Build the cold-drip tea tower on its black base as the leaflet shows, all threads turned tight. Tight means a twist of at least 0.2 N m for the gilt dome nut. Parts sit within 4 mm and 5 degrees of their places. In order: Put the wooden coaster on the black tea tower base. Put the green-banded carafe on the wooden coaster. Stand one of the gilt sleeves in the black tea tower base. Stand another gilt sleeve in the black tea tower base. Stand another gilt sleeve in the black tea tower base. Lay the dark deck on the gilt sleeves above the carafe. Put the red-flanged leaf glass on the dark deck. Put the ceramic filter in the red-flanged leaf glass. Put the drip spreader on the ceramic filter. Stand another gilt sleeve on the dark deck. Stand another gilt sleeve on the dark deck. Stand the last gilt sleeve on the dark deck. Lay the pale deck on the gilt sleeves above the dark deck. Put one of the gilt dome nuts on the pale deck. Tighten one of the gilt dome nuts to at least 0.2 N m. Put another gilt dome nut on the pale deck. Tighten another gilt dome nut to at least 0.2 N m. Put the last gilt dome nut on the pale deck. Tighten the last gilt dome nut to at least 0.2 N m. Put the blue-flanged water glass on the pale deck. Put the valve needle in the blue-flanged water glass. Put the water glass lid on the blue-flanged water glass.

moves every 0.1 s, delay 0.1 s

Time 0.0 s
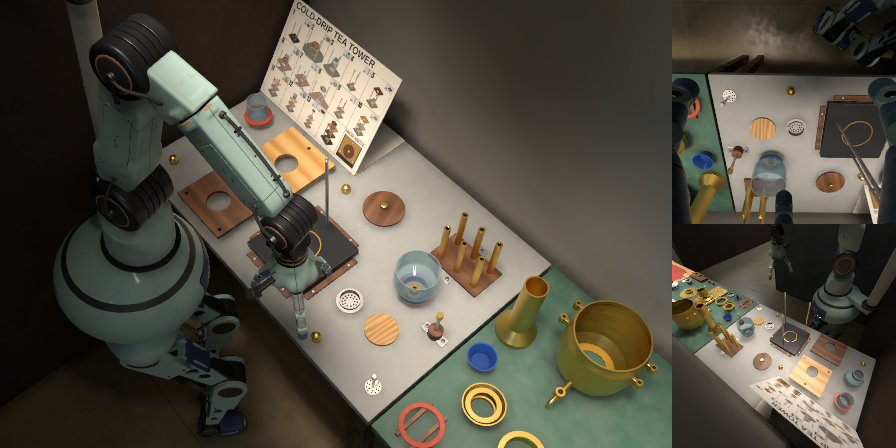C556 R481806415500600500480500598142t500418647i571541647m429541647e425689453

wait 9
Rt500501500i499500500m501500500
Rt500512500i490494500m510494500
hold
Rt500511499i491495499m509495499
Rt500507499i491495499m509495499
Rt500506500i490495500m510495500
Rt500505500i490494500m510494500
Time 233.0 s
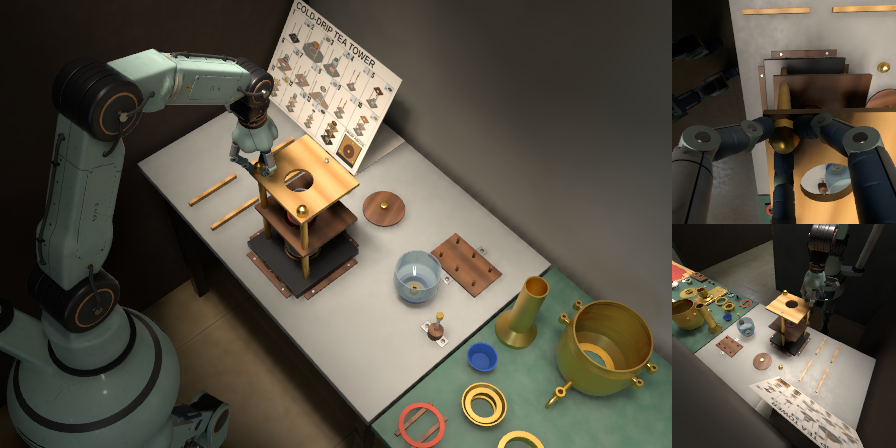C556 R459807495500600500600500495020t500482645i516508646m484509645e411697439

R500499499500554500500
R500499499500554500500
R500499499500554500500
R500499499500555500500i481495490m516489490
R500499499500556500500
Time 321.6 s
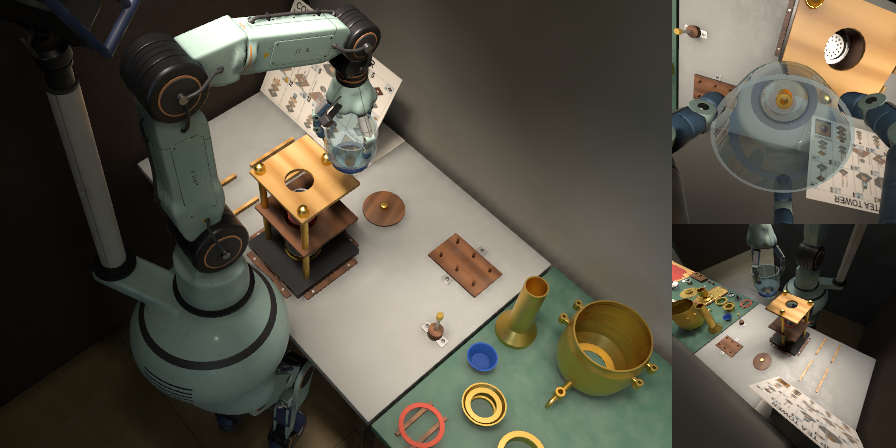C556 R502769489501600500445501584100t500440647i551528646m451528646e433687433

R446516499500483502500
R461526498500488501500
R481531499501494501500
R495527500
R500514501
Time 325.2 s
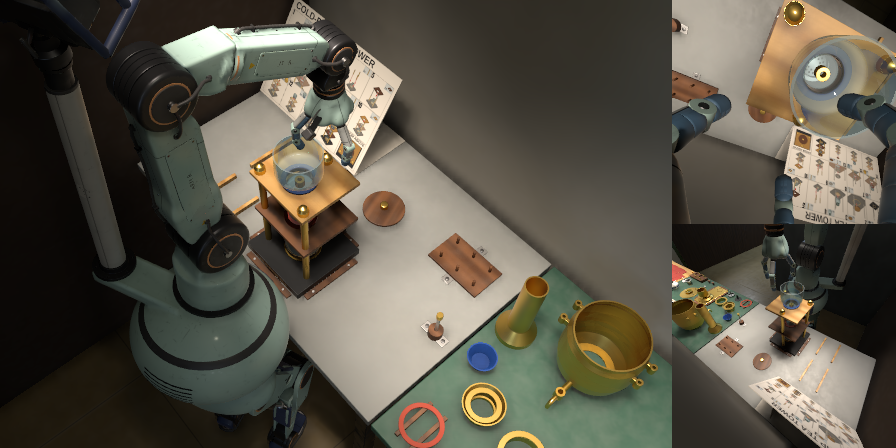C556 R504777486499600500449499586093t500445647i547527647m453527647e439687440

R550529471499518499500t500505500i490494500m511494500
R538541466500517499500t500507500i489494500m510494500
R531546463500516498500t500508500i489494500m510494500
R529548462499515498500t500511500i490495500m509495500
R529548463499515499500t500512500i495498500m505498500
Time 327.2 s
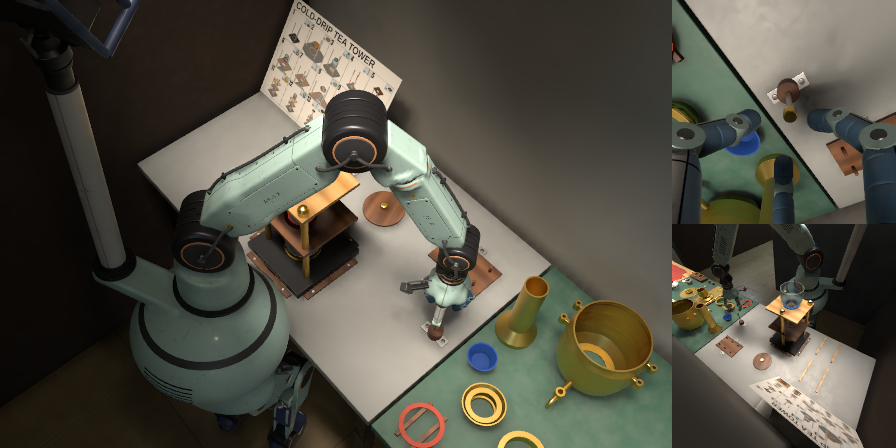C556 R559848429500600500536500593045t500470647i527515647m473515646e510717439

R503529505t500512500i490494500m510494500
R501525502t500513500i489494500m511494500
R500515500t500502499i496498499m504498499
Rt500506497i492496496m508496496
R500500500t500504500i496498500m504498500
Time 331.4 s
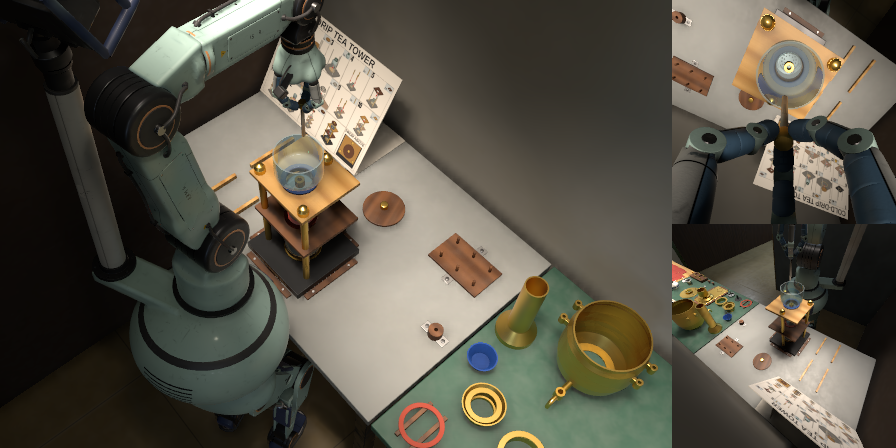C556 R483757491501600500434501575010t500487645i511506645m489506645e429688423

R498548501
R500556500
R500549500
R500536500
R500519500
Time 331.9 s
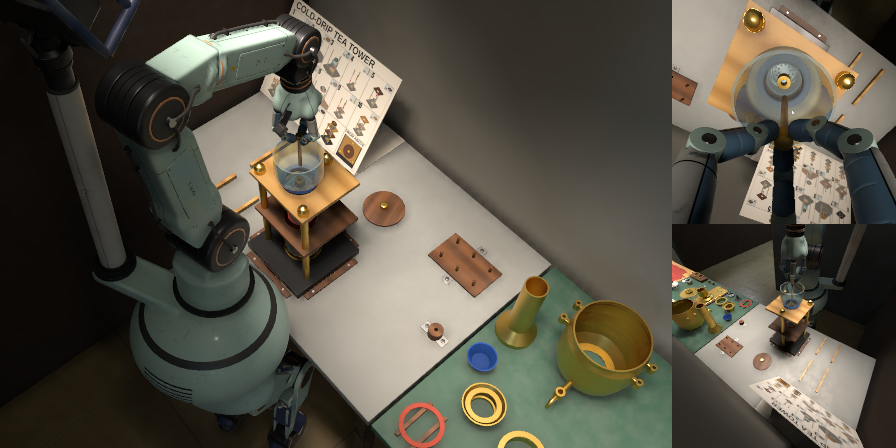C556 R482782491500600499433501575010t500487645i511506645m489506645e433687428

hold
hold
hold
hold
R500501498
R499503496
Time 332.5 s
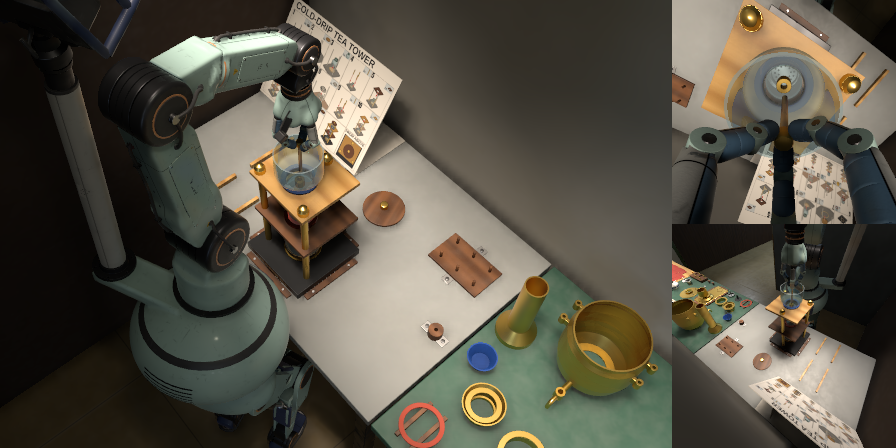C556 R482783491500600500433500575010t500487645i511506645m489506645e433687428

R499503495
R499503495
R499503495
R499503496
R500503499
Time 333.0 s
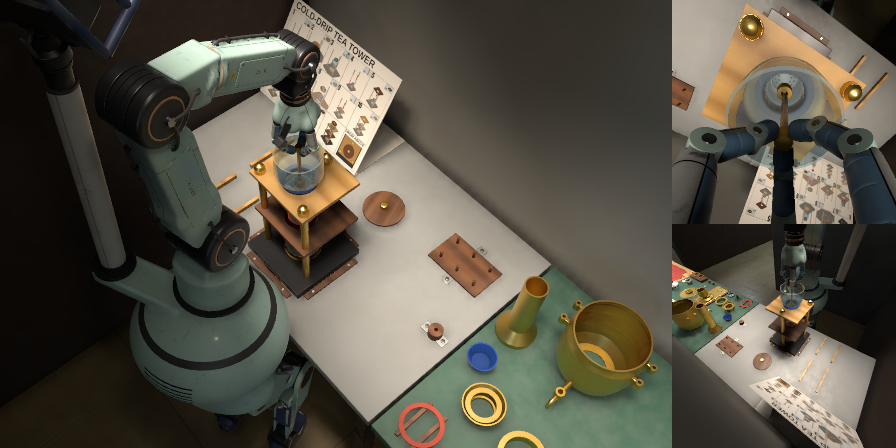C556 R482785489500600500433500575010t500487645i511506645m489506645e432687427

R500504500
R500505500
R500505500
R500505500
R500505500
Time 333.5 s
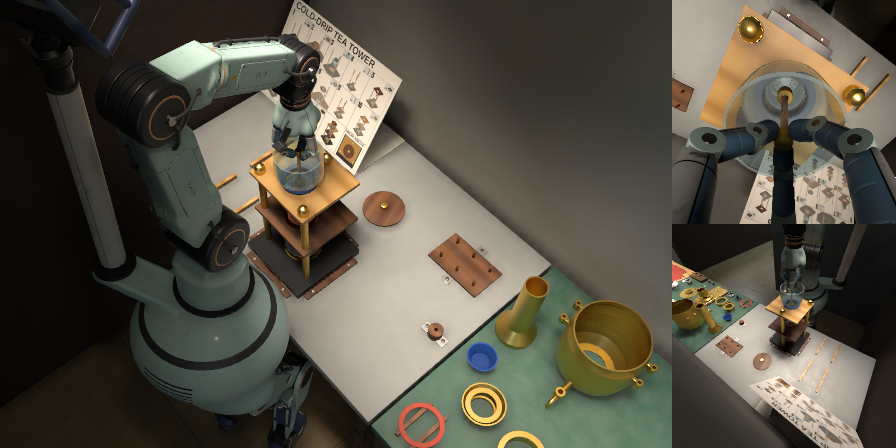C556 R482788488500600500433500575010t500487645i511506645m489506645e433687428

R500506500
R500506500
R500505500
R500504500
hold
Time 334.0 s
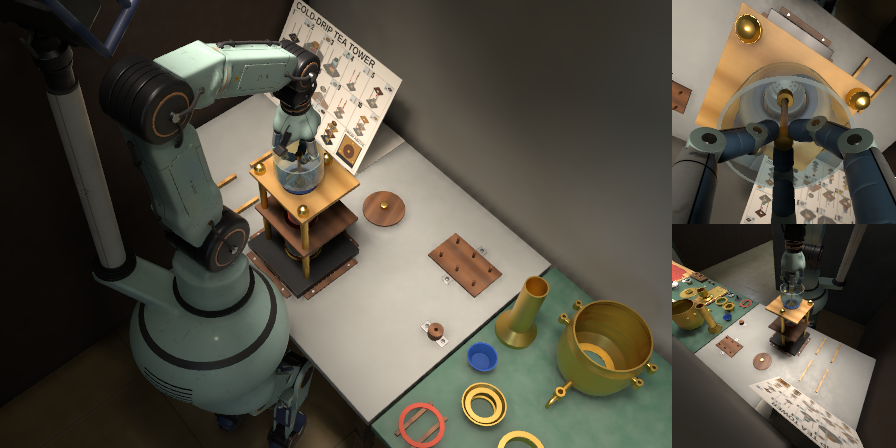C556 R482791488500600500433500575010t500487645i511506645m489506645e434687429

hold
hold
R500501500t500507497i490496495m509495495
R500502500t500500501i499500500m501500500
Rt500498500i502501500m498501500
R500499500t500496500i503502500m497502500
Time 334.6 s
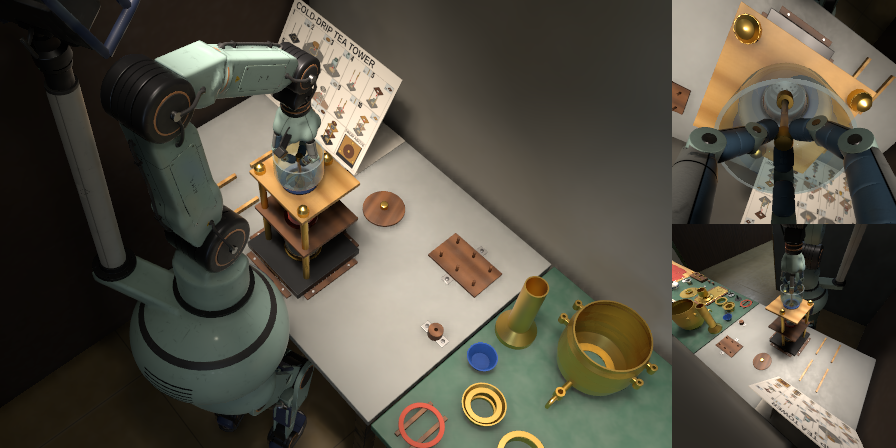C556 R482791488500600500433500575013t500485646i513507645m487507645e434687429

R500493500t500493500i506504500m494504500
R500485500t500492501i507504501m493504501
R500483500
R500485500
R500491500m498501501
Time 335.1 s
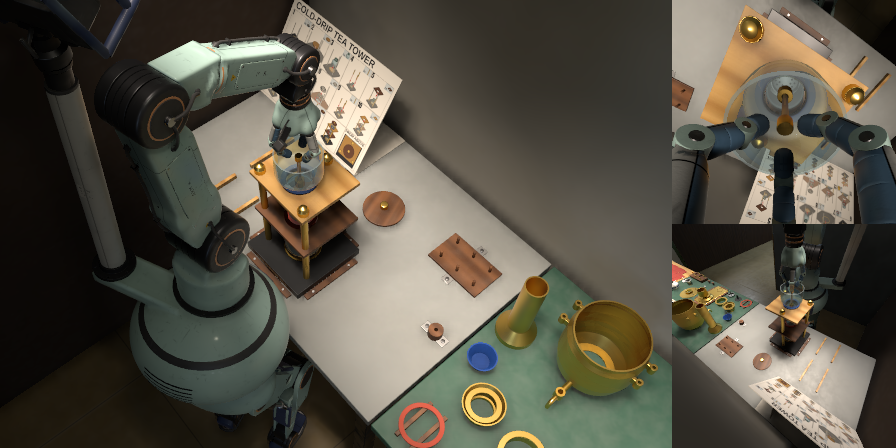C556 R482785488500600500433500575030t500477646i520511646m480511646e432687427

hold
hold
hold
hold
R511493508500501500500t500489500i510506500m491506500
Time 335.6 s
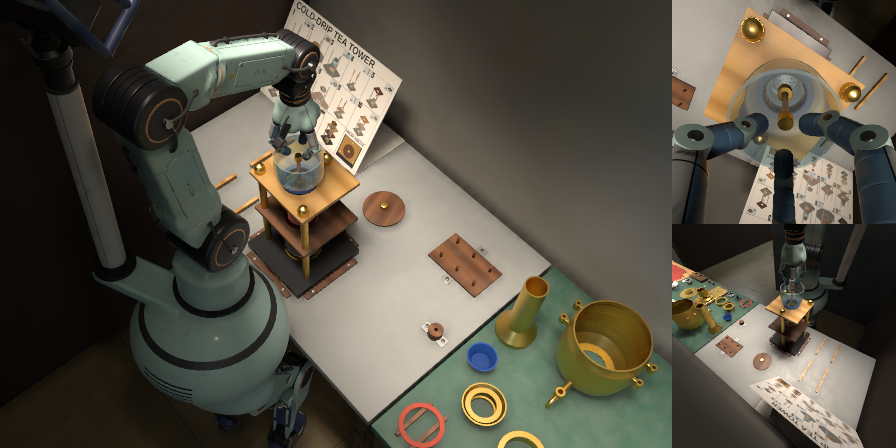C556 R482784488500600500433500575031t500476646i520511646m479512647e432687426

R523486516500503500500
R535485525500505501500m492505500
R544489531500506500500
R547504533500506499500
R546520533500505499500
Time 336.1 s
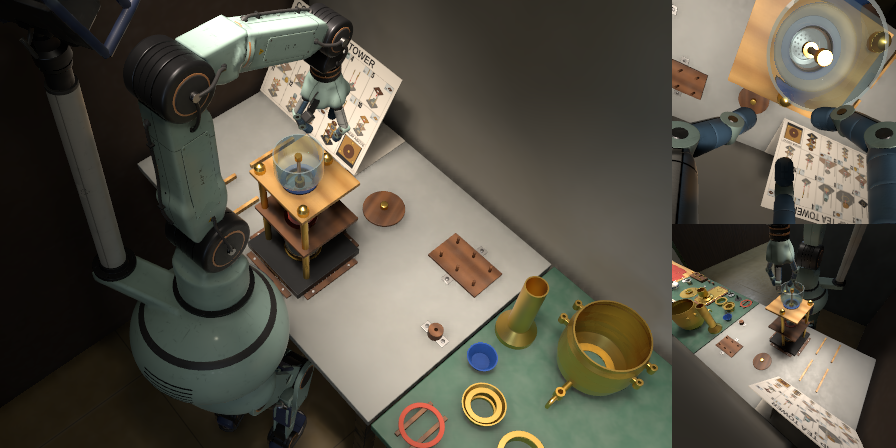C556 R501779502500600499440500580053t500466646i530517646m471517647e445687444

R542534529501504500500
R537543525501504499500
R531549520501504499500
R526553516501503499500
R522557512501503499500
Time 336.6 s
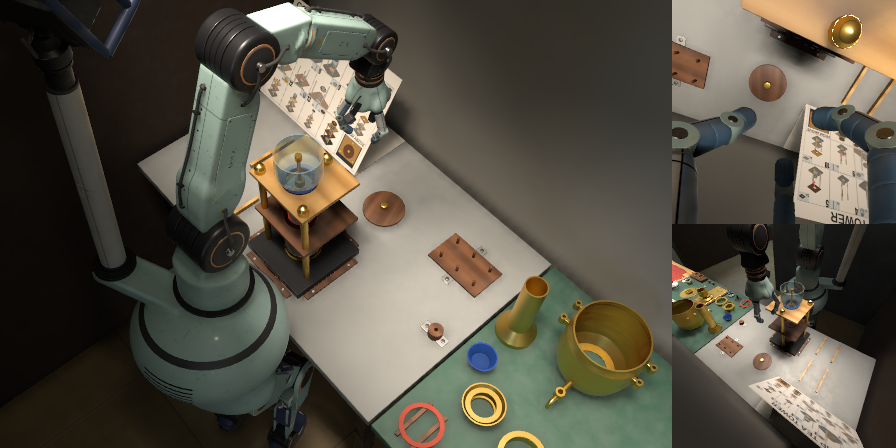C556 R520803515499600500446500584053t500465646i530517646m470517647e467695465

R517558508500503499500
R513561504
R511562503501502499500
R510561502501503499500
R511561501501503499500
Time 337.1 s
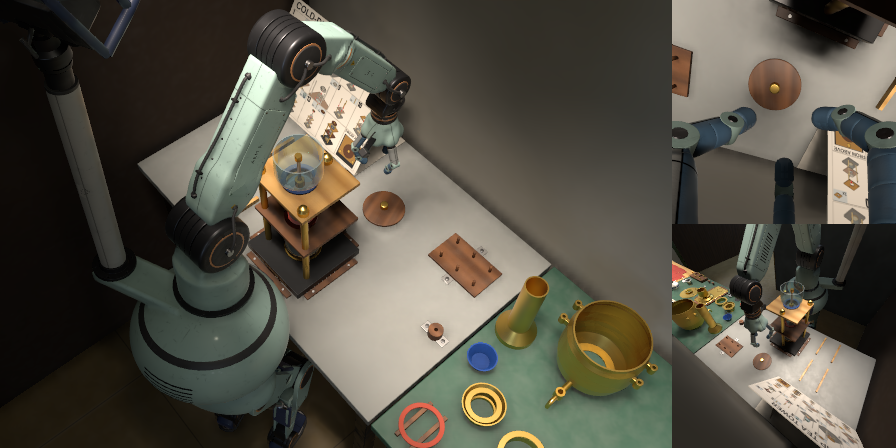C556 R528835518499600499450500587053t500465646i530517646m470517647e484709479

R511562501501502499500
R510558502500502499500
R507547501500502499500
R505534501
R502517500501501499500
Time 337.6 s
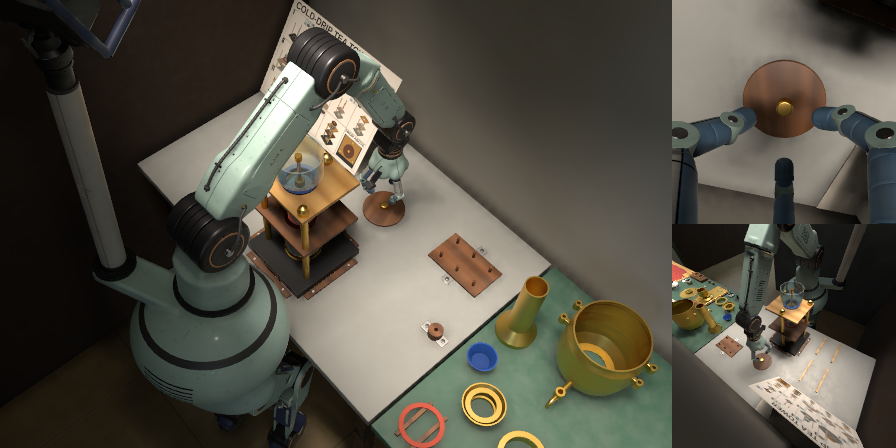C556 R533863519499600499453500588053t500465646i530517646m470517647e496728489

R500505500
hold
hold
R499514502t500511500i490495500m510494500
R498527503
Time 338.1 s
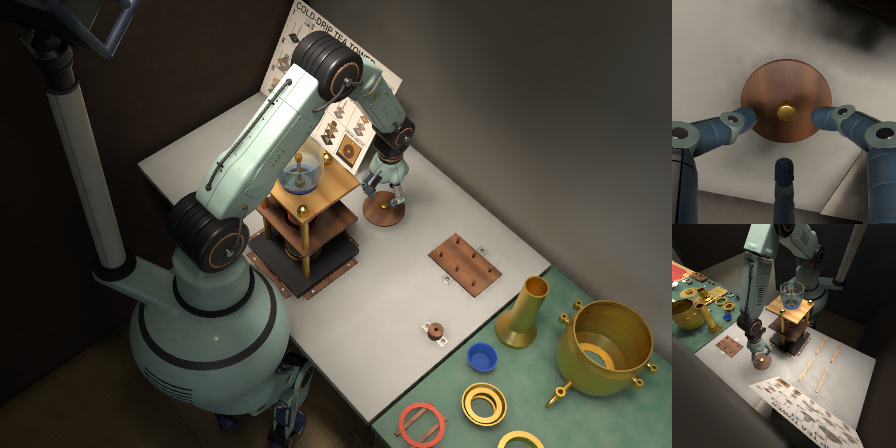C556 R533866519500600500454500589050t500467646i529517646m472517647e498730490

R499531502t500512500i490494500m511494500
R500527501t500512500i490494500m511493500
R500516500t500508500m504497499
Rt500506498i492496497m509495496
R500500500t500513493i483490490m518490489
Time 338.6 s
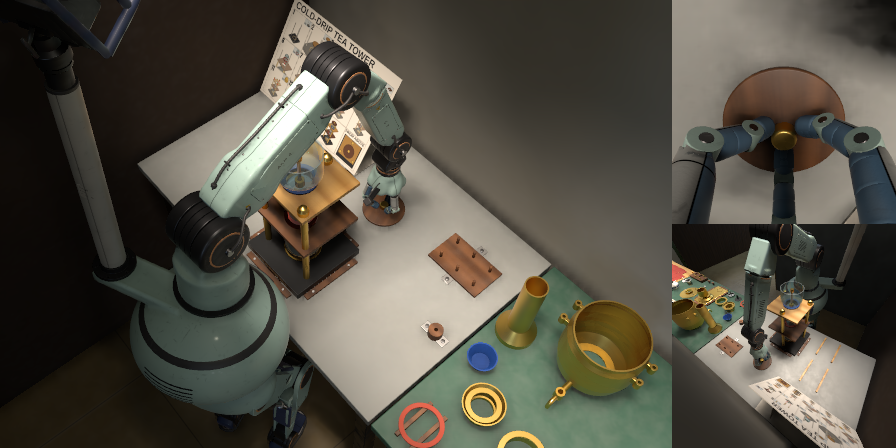C556 R533877520500600500454500589019t500483647i515509646m484509646e501738494

Rt500515492i481489488m521488488
Rm519489489
Rt500514493
hold
hold
R500485500
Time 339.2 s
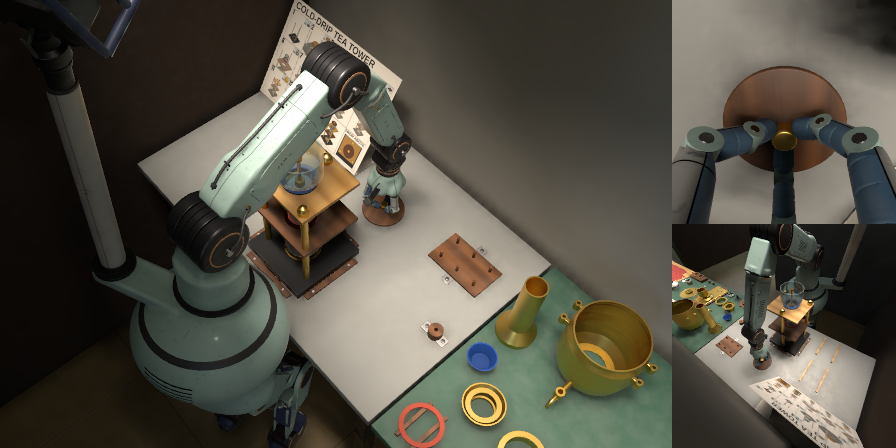C556 R533877520500600500454500589015t500484645i514508645m487508645e501738494

R498468500500499500500
R494453500
R491444500500498500500t500515492i481490488m519489488
R489440499500497500500t500517491i478488486m522487486
R488438499499497501500t500519489i476487483m524486483
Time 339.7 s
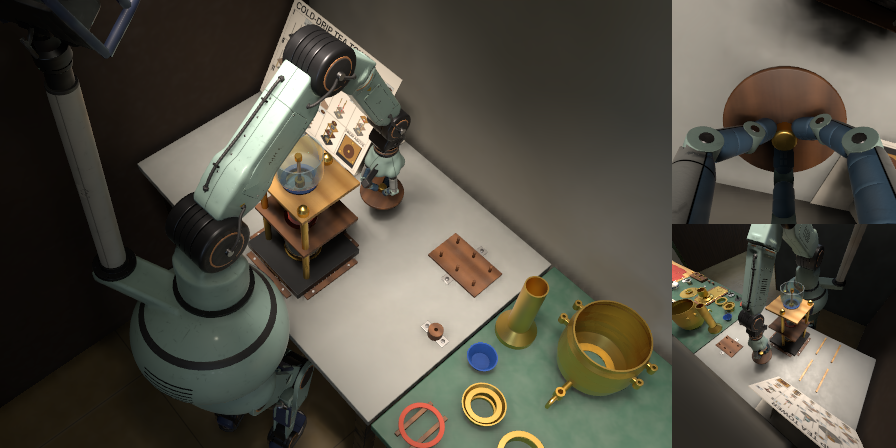C556 R529852519501600501451500587015t500485645i514508645m487507645e490719486

R487438500499497501500t500520489i475486483m525486483
R488439501
R488439500500497501500i476486483
R488439500500497501500
R487438499499497501500
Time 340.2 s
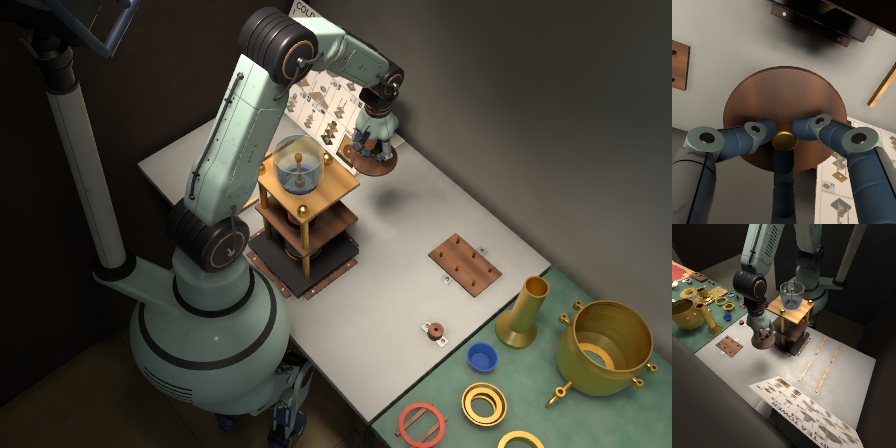C556 R523818519500600501447500585015t500485645i514508645m487507645e474701472

R486438498499497500500
R483441495500497500500
R479443491500497501500
R473445485499496501500
R468450480499496501500
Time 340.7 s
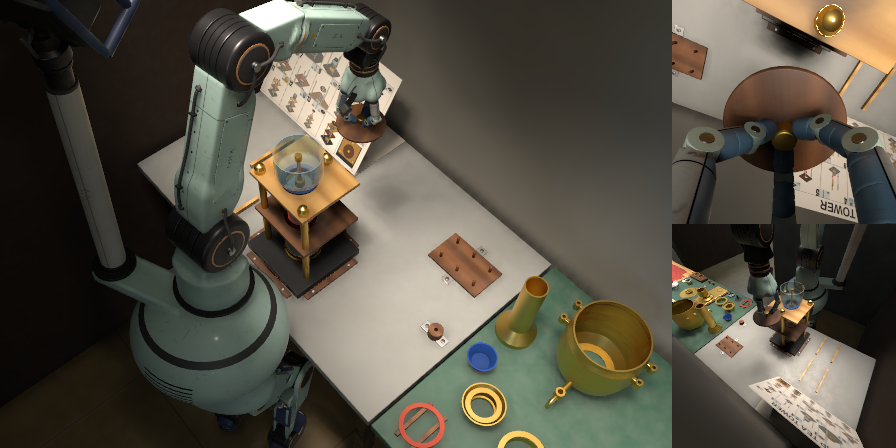C556 R512786515501600500442500581015t500485645i514508645m487507645e457690456

R463460474499496501500
R458471468500495501500
R455486464500495501500
R456499463499495501500
R463505469499496501500
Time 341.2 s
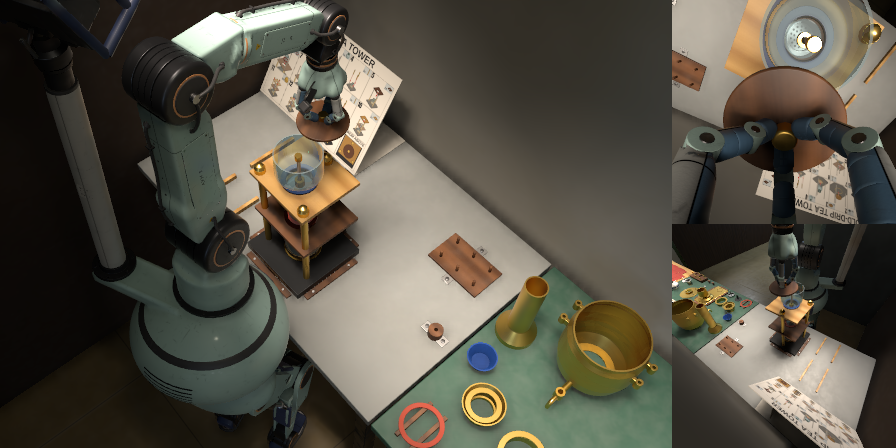C556 R490774498501600501435500576015t500485645i514508645m487507645e436687433

R473506477499497501500
R486504488
hold
hold
hold
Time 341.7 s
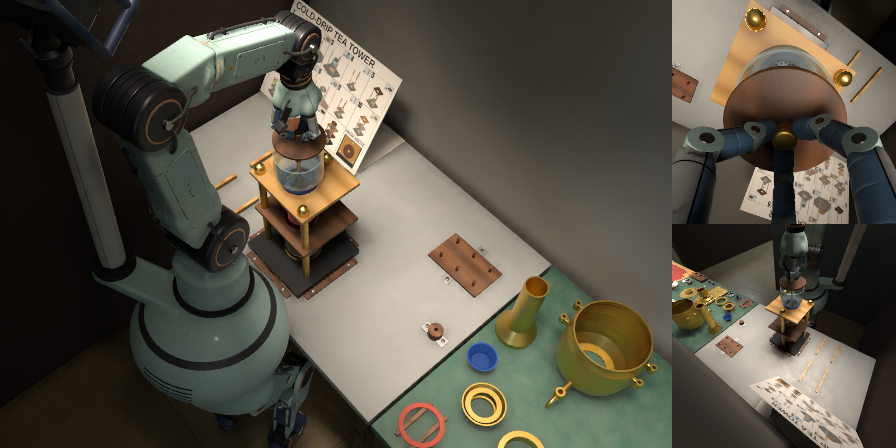C556 R483776491500600500433500574015t500485645i514508645m487507645e432687426

R498509494
R497517490
R498517493
R500513497
R500507500
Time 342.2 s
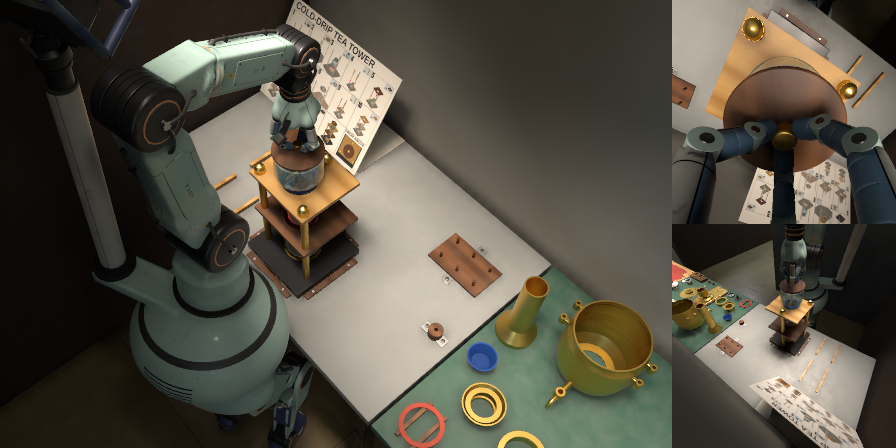C556 R482783488500600500433500574015t500485645i514508645m487507645e431687426

R500502500
hold
hold
R500501500t500515492i481489488m519488488
Rt500505498i493496497m507496497
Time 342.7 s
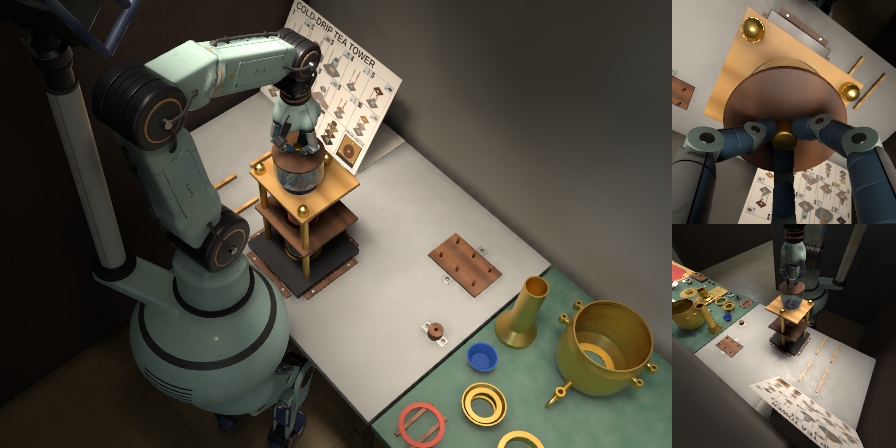C556 R482783488500600500433500574015t500485645i514508645m487507645e431687427

R500501500t500499500i501500500m499501500
R500498500t500497500i503501500m497502500
R500484500t500495500i504502500m496502500
R497470497t500482500i516509500m484509500
R488470484t500473501i523514501m477514501
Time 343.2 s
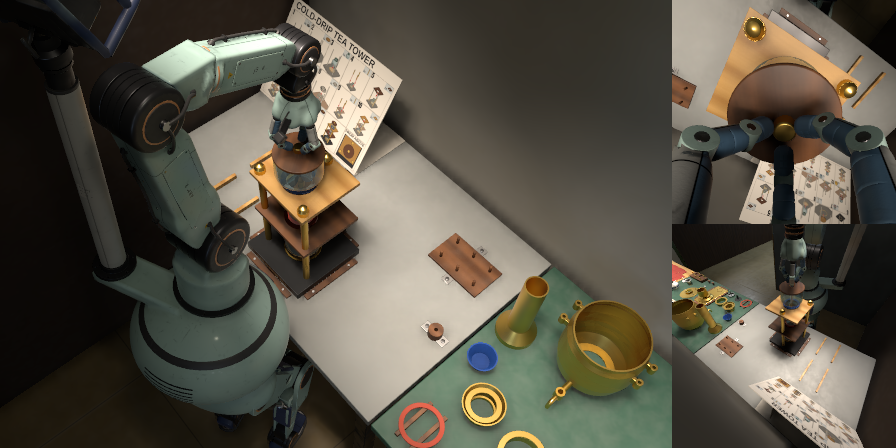C556 R481777488500600500433500574028t500477646i520511645m481510646e429688424

R477478470i520512501
R467486457
R463492451
R468496458
R476498468
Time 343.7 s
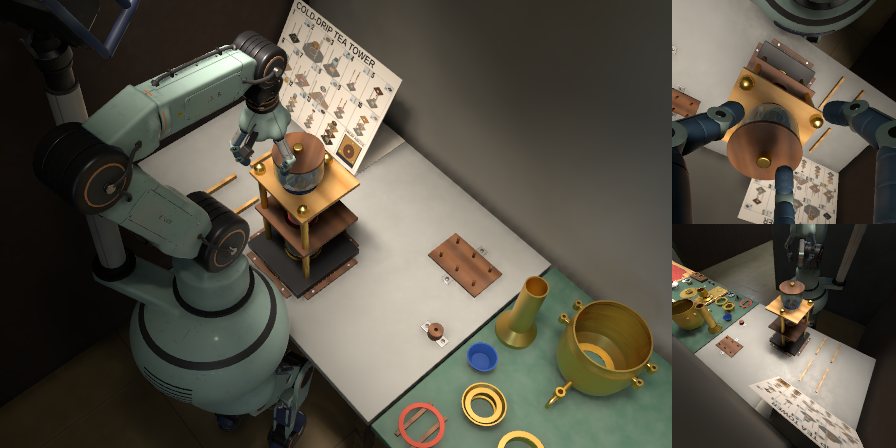C556 R465769467500600501433500574074t500455647i539522646m461523646e409699401

R488499484m499500500
R496500495
hold
hold
hold
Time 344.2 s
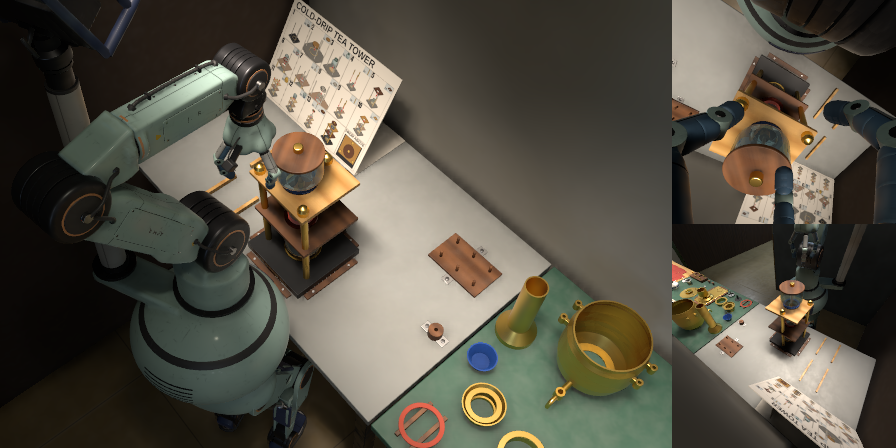C556 R462769463500600500433500574074t500455647i539522646m461523646e405702397

hold
hold
hold
hold
hold
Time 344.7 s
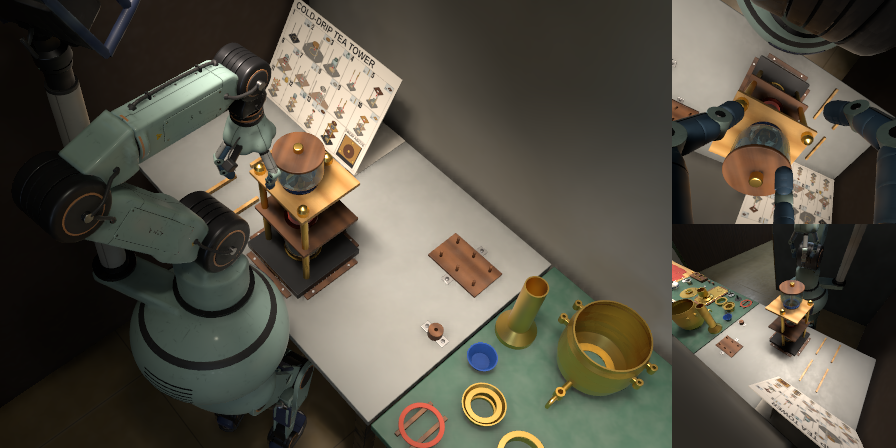C556 R462769463500600500433500574074t500455647i539522646m461523646e406702397

hold
hold
hold
hold
hold
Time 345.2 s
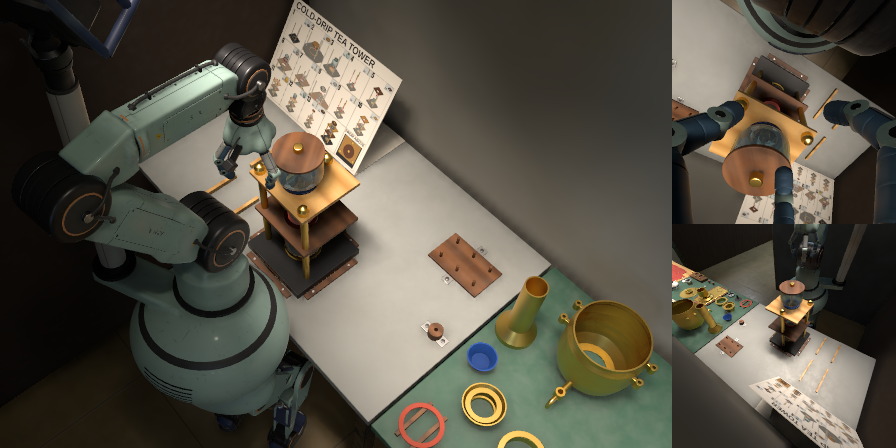C556 R462769463500600500433500574074t500455647i539522646m461523646e406702397

done
